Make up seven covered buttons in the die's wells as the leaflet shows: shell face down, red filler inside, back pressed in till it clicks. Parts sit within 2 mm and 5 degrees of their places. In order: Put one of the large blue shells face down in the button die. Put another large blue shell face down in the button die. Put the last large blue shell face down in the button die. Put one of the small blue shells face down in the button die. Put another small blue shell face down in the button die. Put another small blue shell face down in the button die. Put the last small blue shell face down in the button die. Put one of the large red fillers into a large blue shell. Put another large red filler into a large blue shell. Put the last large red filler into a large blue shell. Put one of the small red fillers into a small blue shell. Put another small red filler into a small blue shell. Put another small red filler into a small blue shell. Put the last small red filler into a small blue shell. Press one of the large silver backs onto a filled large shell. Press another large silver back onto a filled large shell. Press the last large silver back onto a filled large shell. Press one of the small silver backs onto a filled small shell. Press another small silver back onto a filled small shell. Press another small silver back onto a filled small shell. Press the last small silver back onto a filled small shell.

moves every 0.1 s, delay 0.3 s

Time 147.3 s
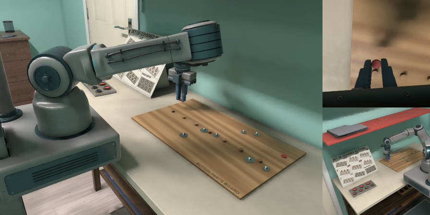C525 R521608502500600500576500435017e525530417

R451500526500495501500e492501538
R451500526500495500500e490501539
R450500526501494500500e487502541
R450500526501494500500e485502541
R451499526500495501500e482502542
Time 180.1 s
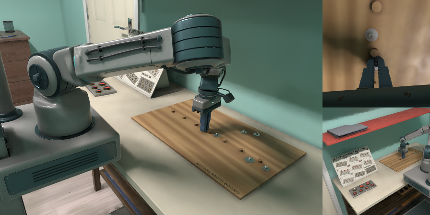C525 R542617455500600500428500431007e517523379

R475489542500482500500e509496532
R470494548500480500500e511501539
R467498550500479500500e511504543
R466500549500479500500e510505545
R465500549500480500500e508506547
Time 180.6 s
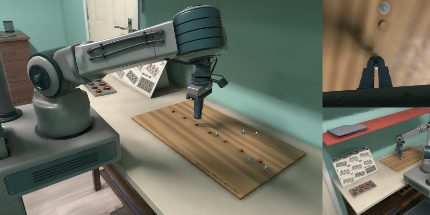C525 R535609467500600500443500418007e518520387

R464500548500480500500e505506548
R463500547500479500500e502506549
R462499546501479500500e500507548
R461499545501480500500e497506549
R460500544500480500500e494506550
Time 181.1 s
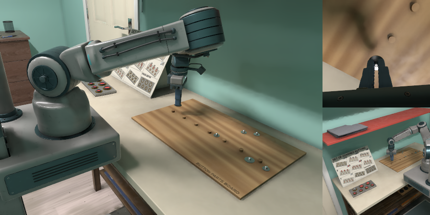C525 R518608493500600500476500403007e523522410

R459500544500480500500e491507551
R458500543500480500500e488507550
R457500542501480500500e485507549
R455500541501479500500e482508549
R455499539501479500500e480509547
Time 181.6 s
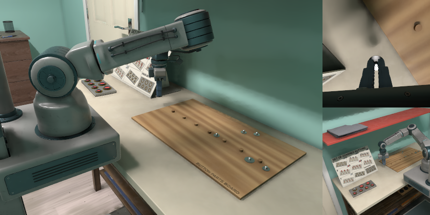C525 R498608517500600500513500401007e521526436

R454499538500480500500e476508547
R453500537500480500500e473508546
R452500537500479500500e471508543
R452499535501479500500e469509541
R451499534501480500500e466510540
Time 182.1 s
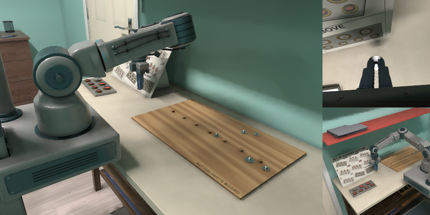C525 R476608538500600500548500412007e512530461

R450500533500480500500
R450500532500480500500
R450500531501480500500e459509533
R452501528501480500500e460512529
R457503524500480500500
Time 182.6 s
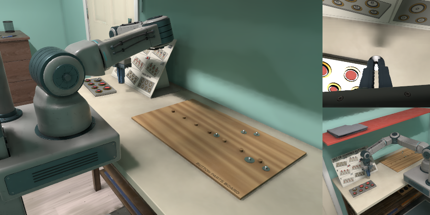C525 R451608557500600500576500435007e495534484

R467503518501485500500
R477504512501490500500
R489506506
R496507502
R500505500
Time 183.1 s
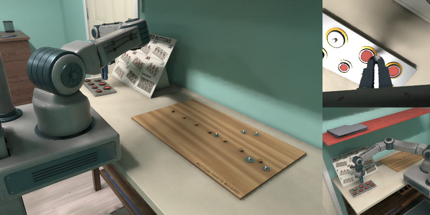C525 R428609571500600500594500465007e475538498

R500502500
R500501500
hold
hold
hold
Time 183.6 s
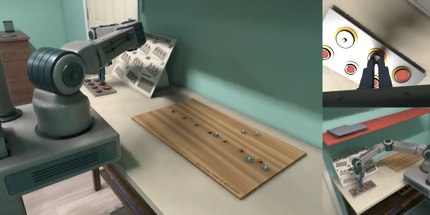C525 R426612573500600500595500468007e472540500

R500504500
R500508500
R500509500
R500507500
R500506500
R500505500
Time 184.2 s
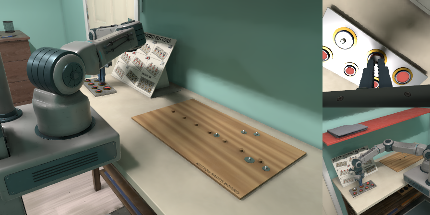C525 R425614573500600500595500468007e472541500

hold
R500503500
R500501500e501505500
R500498500
hold
R500498500
